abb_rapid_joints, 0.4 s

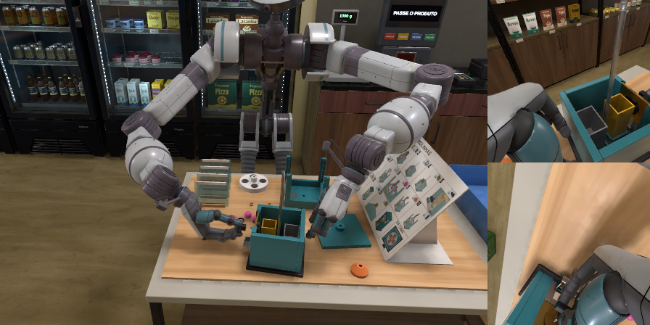R joints 72 41 -47 82 104 -68 117, 814 -121 90, 12 99 1, -2 1 -100, 5, tips 21 45 153, 34 70 155, 5 70 155. L joints 114 44 -101 90 88 -41 41, 822 95 107, -20 -35 -91, -96 26 10, 24, tips 22 -28 153, 22 -88 154, 9 -55 92. Torso joints 457. Base. Camera 1608 -92 764, -87 -1 -50, -2 100 1
T_ROB_R: MoveAbsJ [72.3,41.4,-46.5,81.6,104.4,-68.2,116.8], vmax, fine, tool0;
T_ROB_R: g_MoveTo 4.7;
T_ROB_R: Set_thumb [20.8,44.7,152.9];
T_ROB_R: Set_index [33.9,69.8,154.9];
T_ROB_R: Set_middle [5.1,69.8,154.6];
T_ROB_L: MoveAbsJ [114.0,43.5,-100.7,90.4,88.3,-40.8,40.9], vmax, fine, tool0;
T_ROB_L: g_MoveTo 23.5;
T_ROB_L: Set_thumb [21.7,-27.6,153.4];
T_ROB_L: Set_index [22.1,-88.5,154.5];
T_ROB_L: Set_middle [8.9,-54.6,92.3];
Set_torso [457.4];
Set_base [0.0,0.0,0.0];

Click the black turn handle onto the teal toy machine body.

T_ROB_R: MoveAbsJ [72.4,41.3,-46.5,81.5,104.4,-68.3,116.8], vmax, fine, tool0;
T_ROB_R: g_MoveTo 0.0;
T_ROB_R: Set_thumb [26.6,79.4,137.7];
T_ROB_R: Set_index [29.8,50.7,146.6];
T_ROB_R: Set_middle [6.8,52.2,145.1];
T_ROB_L: MoveAbsJ [114.1,43.2,-100.8,90.5,87.8,-40.8,41.6], vmax, fine, tool0;
T_ROB_L: g_MoveTo 24.1;
T_ROB_L: Set_thumb [21.8,-27.6,153.4];
T_ROB_L: Set_index [21.9,-88.3,154.4];
T_ROB_L: Set_middle [8.8,-54.7,91.7];
